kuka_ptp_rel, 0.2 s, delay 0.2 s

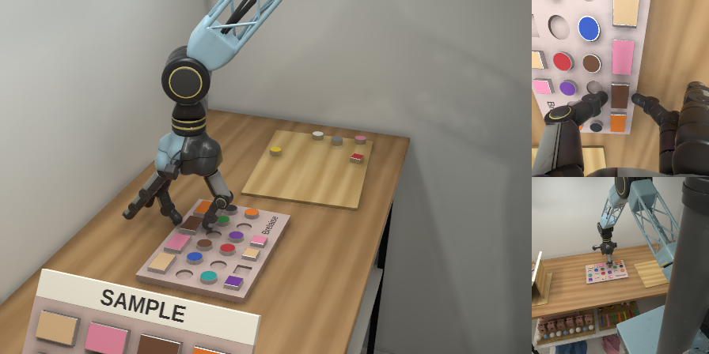R joints -2 52 3 89 -3 39 18, 801 48 37, 0 0 -100, 98 -21 0, 40, tips 0 -34 175, 30 113 167, 0 30 178, -30 104 172. Torso joints 532. Camera 583 1146 694, 7 -89 -46, -100 -9 3

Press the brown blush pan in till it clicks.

PTP_REL {A1 0.04, A2 -0.65, A3 0.29, A4 0.20, A5 0.33, A6 2.84, A7 -0.09}
GRIP(31.9)
SET_thumb({thumb_x 0.0, thumb_y -0.7, thumb_z 0.0})
SET_index({index_x 0.0, index_y -1.7, index_z 1.1})
SET_middle({middle_x 0.0, middle_y 0.7, middle_z 0.0})
SET_ring({ring_x 0.0, ring_y -0.7, ring_z 0.0})
